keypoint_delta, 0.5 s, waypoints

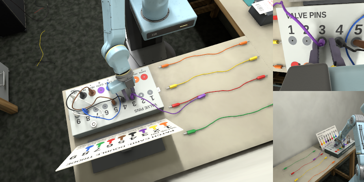R -62 699 307, 25 85 -46, -88 1 -48, 24. Camera 780, -6 91 42, 100 7 0

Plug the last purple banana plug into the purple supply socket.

R488391557514492497508512521
